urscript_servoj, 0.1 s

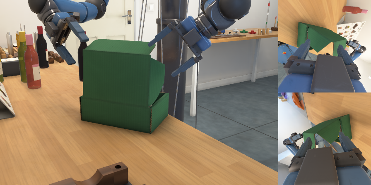R joints 0 30 71 49 -89 15, 650 -50 222, 16 75 -64, -12 -63 -77, 94. L joints 20 36 61 51 -100 0, 645 243 222, 17 -75 -64, 14 -63 77, 94. Torso joints 771. Base. Camera 1380 519 371, -86 -41 -30, -43 90 0
servoj([0.0042, 0.5323, 1.2323, 0.8502, -1.5450, 0.2675]) # right
rq_move(0) # right
servoj([0.3538, 0.6258, 1.0698, 0.8851, -1.7538, 0.0071]) # left
rq_move(0) # left
set_torso([0.771])
set_base([0.000, 0.000, 0.0000])

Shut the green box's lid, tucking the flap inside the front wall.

servoj([-0.0327, 0.5674, 1.1746, 0.8472, -1.5200, 0.2602]) # right
servoj([0.3157, 0.5918, 1.1268, 0.8862, -1.7195, 0.0666]) # left
set_base([0.000, 0.000, 0.0002])
